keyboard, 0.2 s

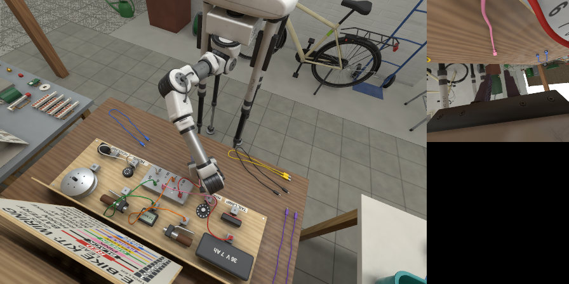R -9 762 430, -28 57 77, -94 0 -34, 27. Base. Camera 1658, 7 83 56, 100 -9 0

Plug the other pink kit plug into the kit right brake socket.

> f18
